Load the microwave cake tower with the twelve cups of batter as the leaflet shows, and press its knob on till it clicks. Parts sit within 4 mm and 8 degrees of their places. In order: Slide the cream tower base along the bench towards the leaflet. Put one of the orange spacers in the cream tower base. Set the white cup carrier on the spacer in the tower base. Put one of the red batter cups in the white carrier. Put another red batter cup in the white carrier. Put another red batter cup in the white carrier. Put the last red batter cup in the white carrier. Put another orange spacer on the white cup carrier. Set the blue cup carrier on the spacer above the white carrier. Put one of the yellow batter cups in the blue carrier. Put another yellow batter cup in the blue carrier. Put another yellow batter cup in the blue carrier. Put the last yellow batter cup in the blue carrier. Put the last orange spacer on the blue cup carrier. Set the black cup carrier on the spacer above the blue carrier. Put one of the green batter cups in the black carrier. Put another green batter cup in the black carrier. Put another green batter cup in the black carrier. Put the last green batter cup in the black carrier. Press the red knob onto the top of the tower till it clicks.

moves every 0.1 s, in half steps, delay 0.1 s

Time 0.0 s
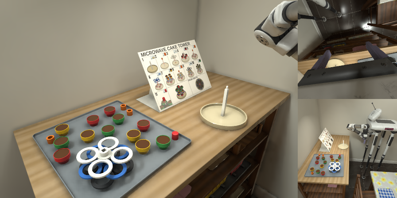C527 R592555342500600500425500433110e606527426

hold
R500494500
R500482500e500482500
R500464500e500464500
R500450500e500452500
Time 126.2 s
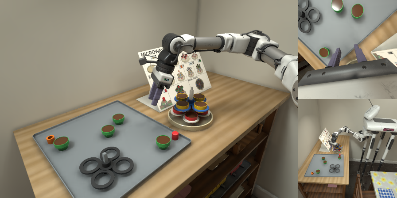C527 R497589417465593492479500598042e606544450

R382512474499512514500
R382512476499512514500
R382516476499514512500
R382516476499514512500
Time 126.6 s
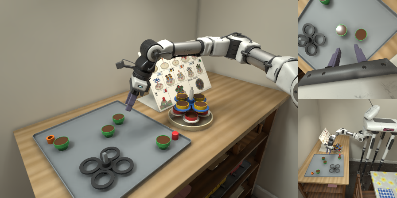C527 R473592412457590495488500599042e585545447

R382518476501512514500
R384518476501512514500
R384518478501514512500
R382518478501514512500
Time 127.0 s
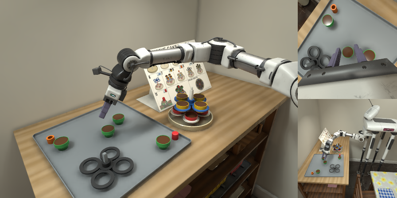C527 R449595406449586498497501600042e566548440

R382518478503512512500
R384520476503512514500
R384520478503512514500
R386522478501514512500
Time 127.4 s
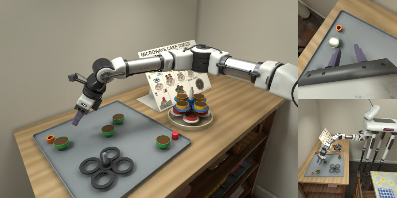C527 R425598401443582503506500600042e547551428

R390522480503512512500
R400522481503512512500
R429518489
R460516495502506506500
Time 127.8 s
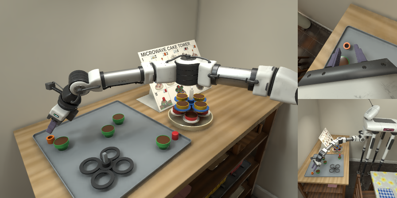C527 R404603397438578508514501599042e531555409

R482508501
R490504501
hold
R498502500
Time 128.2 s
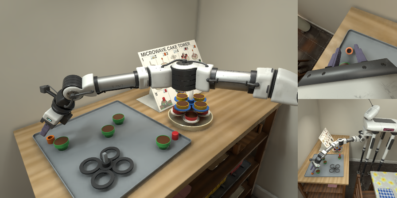C527 R400604396437577510516500599042e527557402

R500502502
hold
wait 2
R504490500
R510476499
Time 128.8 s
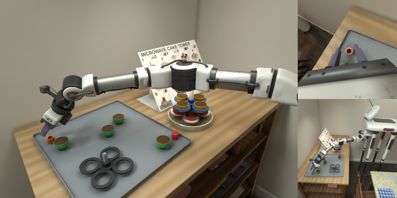C527 R400604396437577510516500599042e527557401

R526456496
R540442493
R550436493
R552440492
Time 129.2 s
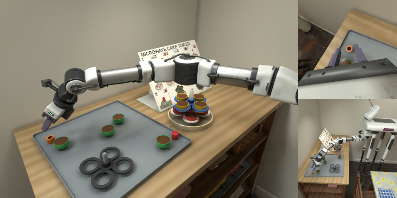C527 R405597396437577510516500599042e531553408

R540458493
R524476494
R510488495
R506494500
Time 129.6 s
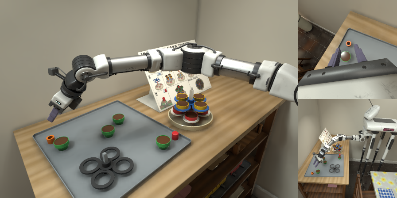C527 R413588394436576511516500599042e536547415

hold
hold
R500500500
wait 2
R494498500
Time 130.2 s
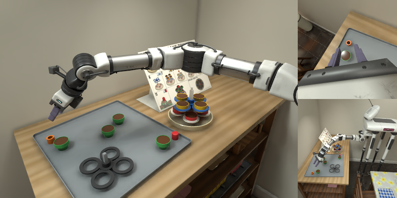C527 R414587394437577510516500599042e537547416

R484504503
R468528504
R456554507
R452572507
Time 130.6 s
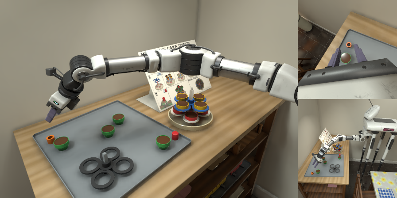C527 R409590395437577510516500599042e535548413

R456572507
R470554506
R484532503
R494516502
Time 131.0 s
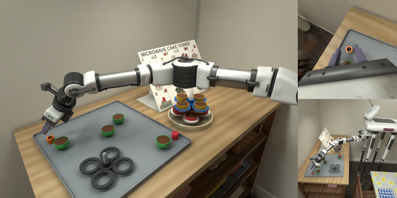C527 R402603396437577510516500599042e528556404

R498508500
hold
R500502500
hold
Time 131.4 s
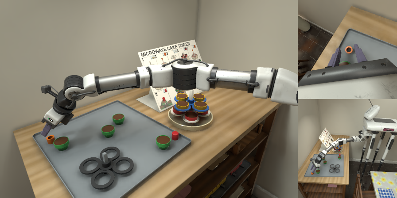C527 R401604396437577510516500599042e528557403

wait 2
R504490498
R510478497
R524456496
R538442495
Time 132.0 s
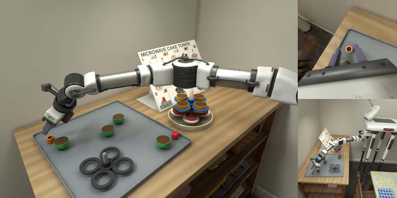C527 R403602396437577510516500599042e529556404

R550436493
R551440490
R539458491498500500500
R524476494
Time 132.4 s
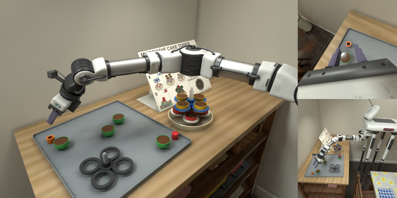C527 R412589394436576511516500599042e535549414

R510490497
R506494500
hold
R502498500
